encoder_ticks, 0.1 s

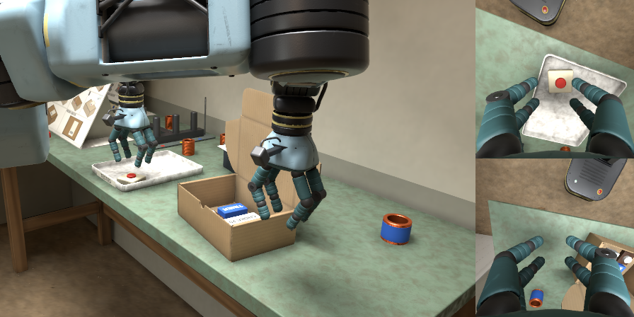R joints 107 53 -116 113 94 -74 -53, 437 -210 147, 0 0 -100, -34 94 0, 32, tips 19 -24 131, 19 24 131, -19 24 131, -19 -24 131. L joints 33 78 -49 118 -106 81 154, 386 343 77, 0 0 -100, -47 88 0, 49, tips 18 32 131, 19 -32 131, -19 -33 131, -19 32 131. Torso joints 758. Base. Camera 12 -720 454, 52 79 -32, 84 -53 4
3260,2655,726,3332,3118,1202,1441,32,19,-24,131,19,24,131,-19,24,131,-19,-24,131,2427,2938,1489,3386,844,2971,3805,49,18,32,131,19,-32,131,-19,-33,131,-19,32,131,758,0,0,2048

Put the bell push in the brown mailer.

3260,2655,726,3332,3118,1202,1441,32,19,-24,131,19,24,132,-19,24,131,-19,-24,131,2405,2953,1481,3370,836,2938,3802,49,18,33,131,19,-33,131,-19,-33,131,-19,32,131,758,0,0,2048
